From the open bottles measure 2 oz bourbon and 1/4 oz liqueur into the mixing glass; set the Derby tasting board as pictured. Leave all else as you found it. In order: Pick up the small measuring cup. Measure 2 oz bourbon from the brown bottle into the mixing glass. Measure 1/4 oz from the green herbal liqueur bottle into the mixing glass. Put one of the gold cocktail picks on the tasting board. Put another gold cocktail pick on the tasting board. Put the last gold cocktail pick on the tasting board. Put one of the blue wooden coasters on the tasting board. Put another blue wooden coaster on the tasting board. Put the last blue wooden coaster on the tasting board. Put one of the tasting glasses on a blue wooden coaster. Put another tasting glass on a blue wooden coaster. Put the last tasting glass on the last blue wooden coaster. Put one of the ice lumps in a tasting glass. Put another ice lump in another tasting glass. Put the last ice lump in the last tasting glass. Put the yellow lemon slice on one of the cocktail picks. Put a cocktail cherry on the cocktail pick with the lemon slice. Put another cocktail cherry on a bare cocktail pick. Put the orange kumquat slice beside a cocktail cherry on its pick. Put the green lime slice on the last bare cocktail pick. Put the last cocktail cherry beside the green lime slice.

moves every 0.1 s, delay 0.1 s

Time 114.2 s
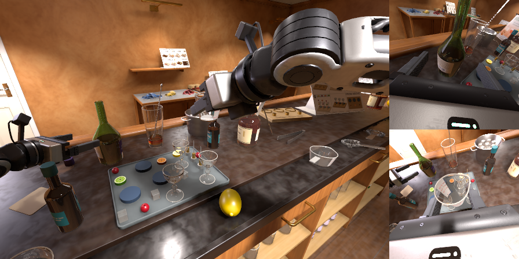C524 R509528342457553573586500550053e602508282 L413564374534521592594500465110e380530256 E500524

Le500500500
hold
hold
L502506506
L505514515e506510515
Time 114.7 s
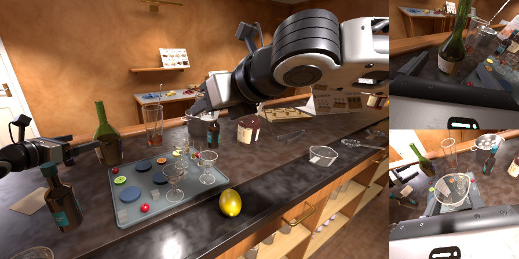C524 R509529342457553573586500550053e602508282 L413565374534521592594500466110e380530257 E500524

L508521523e510519525
L510526529e514521529
L510524529
L510518527
L509510526501500500500
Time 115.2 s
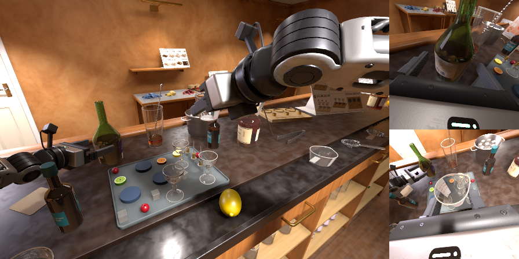C524 R509529342457553573586500550053e602508282 L418576387534521592594500465110e386538269 E500524

L508507525
L508506523
L508505522
L506504516
L503501508
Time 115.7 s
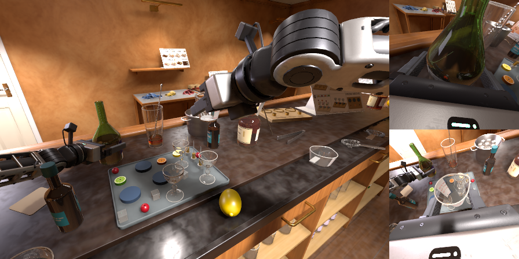C524 R509529342457553573586500550053e602508282 L423580400534521592594500465110e397540283 E500524

hold
hold
L499500499500500500471
hold
hold
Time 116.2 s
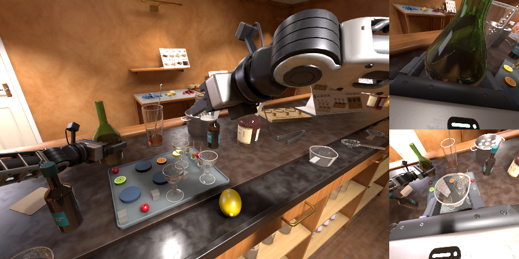C524 R509529342457553573586500550053e602508282 L423580401534521592594500465093e399540284 E500524

hold
hold
hold
hold
hold
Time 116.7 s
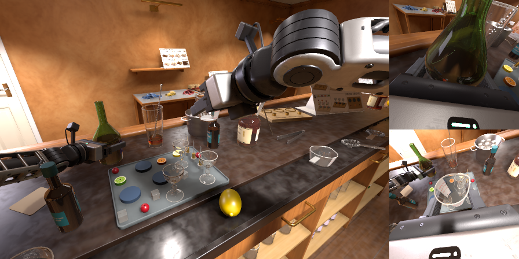C524 R509529342457553573586500550053e602508282 L423580401534521592594500465093e399540284 E500524

L500489500
L500476500
L500458501
L501448500
L501442499
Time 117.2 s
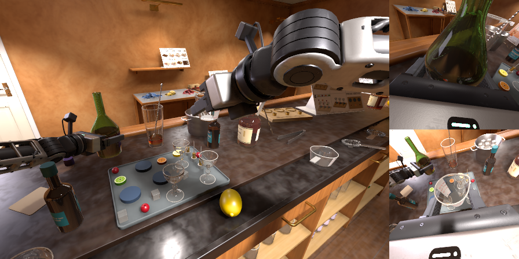C524 R509529342457553573586500550053e602508282 L423570401534521592594500465093e398535283 E500524

L501440499
L502439498501499501500e509454494
L506442495501499503500
L513447487503499507500
L523458477504498512500
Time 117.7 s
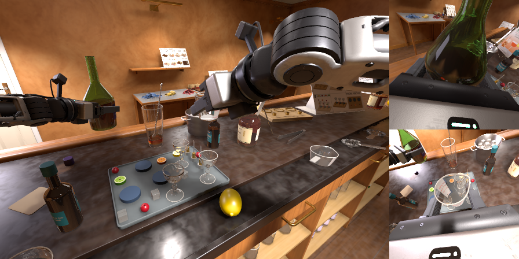C524 R509528342457553573586500550053e602508282 L424542399532522592594503466093e400513279 E500524

L530475471505498515500
L532487468505498516500
L533494467505497517500
L535494466506497518500
L536494465507498518500
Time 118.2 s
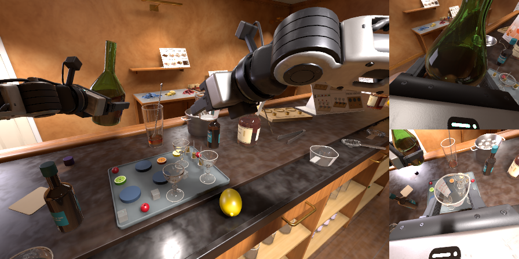C524 R509528342457553573586500550053e602508282 L440534384521523595591532473093e392514270 E500524

L536495465506498518500
L535495466506497518500
L536496466506497519500
L536496465506497519500
L536496465505497519500
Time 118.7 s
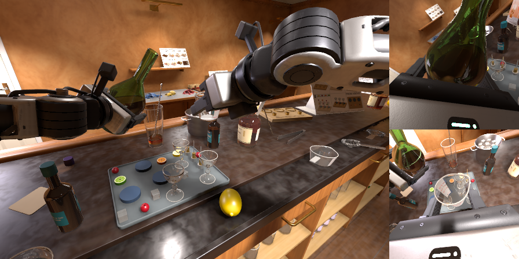C524 R509528342457553573586500550053e602508282 L459533365508518598576563482093e394510271 E500524

L532496468505497519500
L528495472506497518500
L516493482505498517500
L503491492504499517500
L494488499503499516500
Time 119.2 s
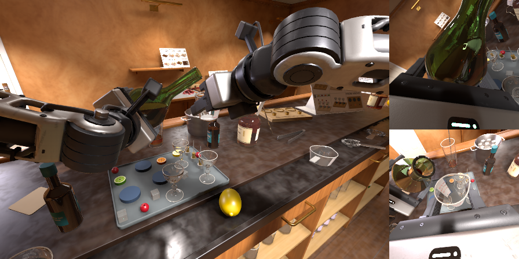C524 R509528342457553573586500550053e602508282 L472531352499511599552585491093e407500278 E500524

L493487501503500514500
L494485501503500512500
L495484501502500510500
L497484500502500509500
L497485500502500508500
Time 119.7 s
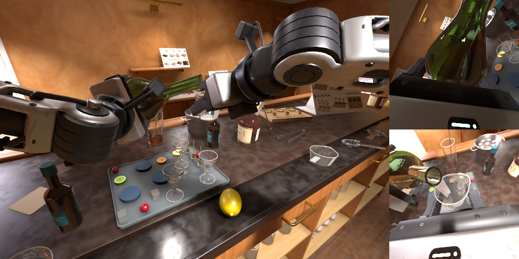C524 R509528342457553573586500550053e602508282 L469525352497507600530595495093e408496274 E500524

L498488499502500507500
L499490499501500505500
L500491499501500504500
L500492500501500504500
L500494500
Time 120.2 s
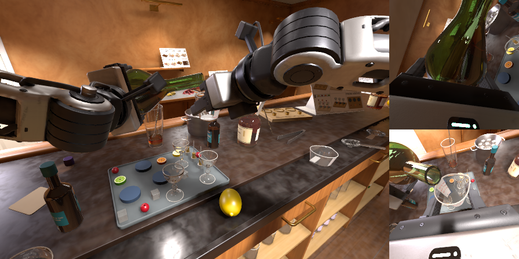C524 R509528342457553573586500550053e602508282 L468520352496504600520598497093e408493271 E500524

L500496499
hold
hold
hold
L500498499500500501500
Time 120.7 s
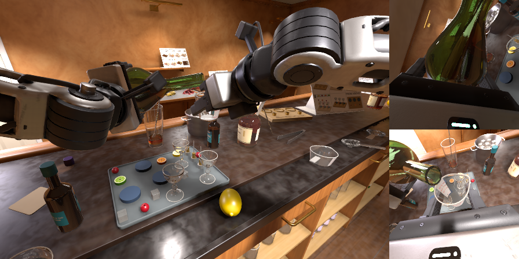C524 R509528342457553573586500550053e602508282 L468520353496504600519598497093e408492271 E500524

hold
hold
hold
hold
hold
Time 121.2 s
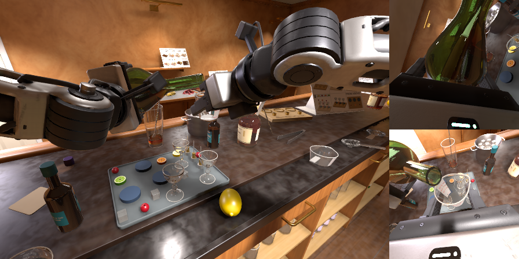C524 R509528342457553573586500550053e602508282 L468520353496504600518598497093e408492271 E500524

hold
hold
L501496503
L502495506501500501500
L502495504501500502500
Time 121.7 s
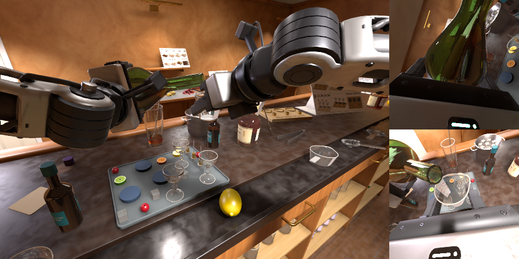C524 R509528342457553573586500550053e602508282 L468519354496504600518598497093e408492271 E500524

L501496501501500502500
L500495499501500502500
L500494499500500502500
L500495499500500501500
hold
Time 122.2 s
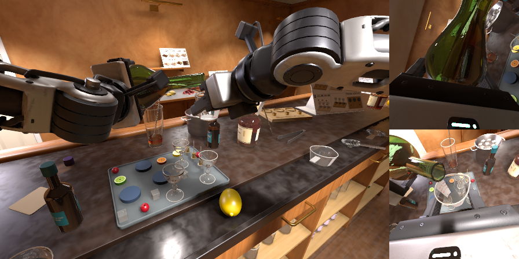C524 R509528342457553573586500550053e602508282 L468518354496503600514599497093e409492271 E500524

hold
hold
hold
L501498499
L501498498
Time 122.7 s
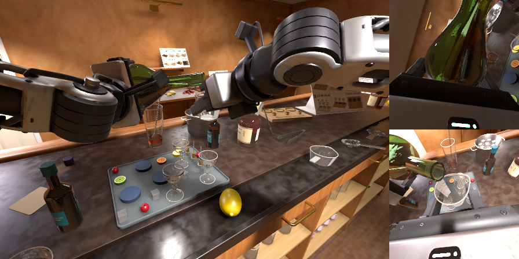C524 R509528342457553573586500550053e602508282 L468518354496503600514599498093e409491271 E500524

hold
hold
L500497499
hold
hold
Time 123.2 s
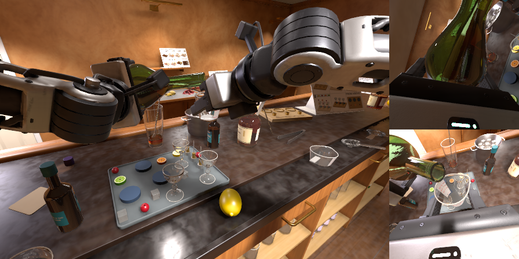C524 R509528342457553573586500550053e602508282 L468518354496503600514599498093e409491271 E500524

L500497499
L500496499500500501500
hold
L501496499501500501500
L501497499501500501500
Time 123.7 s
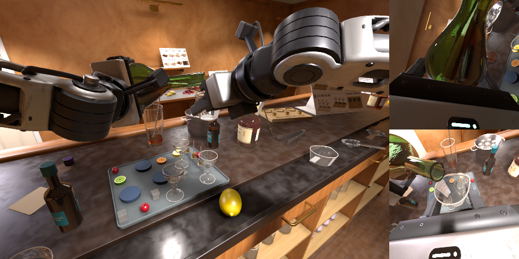C524 R509528342457553573586500550053e602508282 L468517354496503600513599497093e409491270 E500524

hold
hold
hold
hold
L500497499
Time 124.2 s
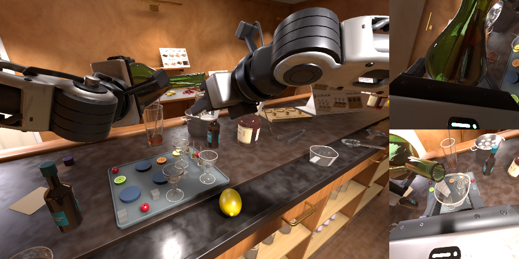C524 R509528342457553573586500550053e602508282 L468517354496502600513599498093e409491271 E500524

L500496499500500501500
hold
L500496499501500501500
hold
hold
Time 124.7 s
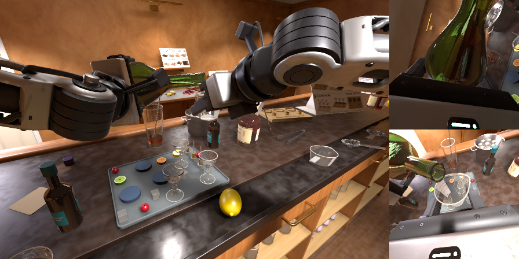C524 R509528342457553573586500550053e602508282 L468517354496502600511599499093e409491270 E500524

hold
hold
hold
hold
hold
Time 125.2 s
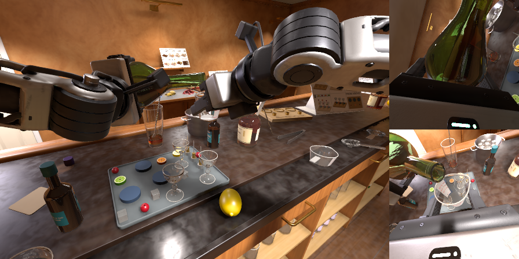C524 R509528342457553573586500550053e602508282 L468517354496502600511599499093e409491270 E500524

hold
hold
hold
hold
hold
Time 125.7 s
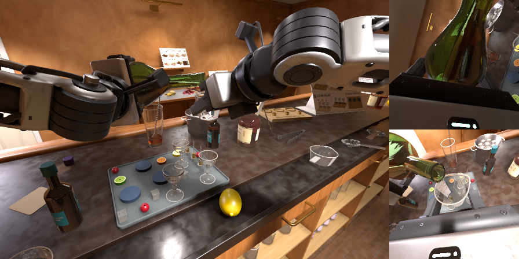C524 R509528342457553573586500550053e602508282 L468517354496502600511599499093e409491270 E500524

hold
hold
hold
hold
hold
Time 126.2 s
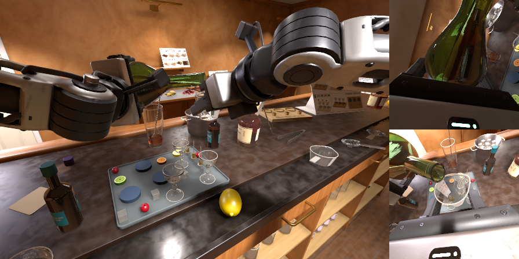C524 R509528342457553573586500550053e602508282 L468517354496502600511599499093e409491270 E500524

hold
hold
hold
hold
hold
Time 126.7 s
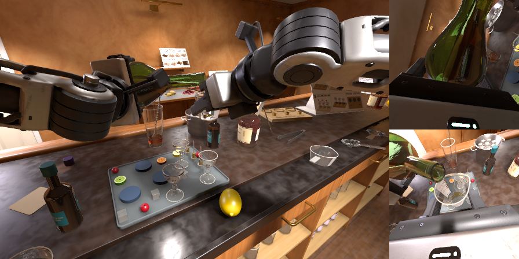C524 R509528342457553573586500550053e602508282 L468517354496502600511599499093e409491270 E500524

hold
hold
hold
hold
hold
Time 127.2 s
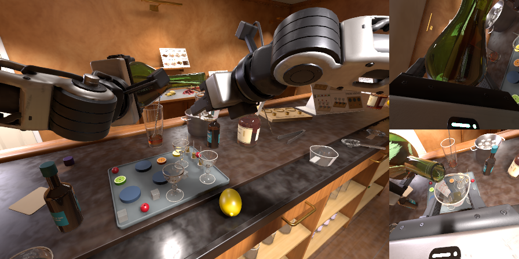C524 R509528342457553573586500550053e602508282 L468517354496502600511599499093e409491270 E500524

hold
hold
hold
hold
hold
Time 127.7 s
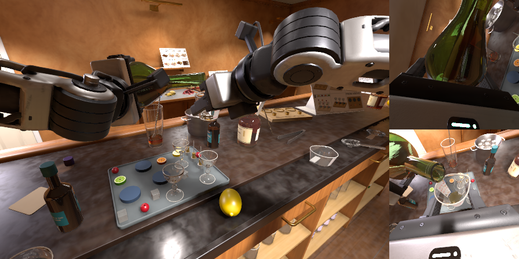C524 R509528342457553573586500550053e602508282 L468517354496502600511599499093e409491270 E500524

hold
hold
hold
hold
hold
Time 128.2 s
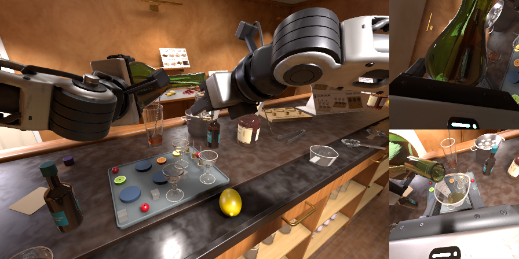C524 R509528342457553573586500550053e602508282 L468517354496502600511599499093e409491270 E500524

hold
hold
hold
hold
hold
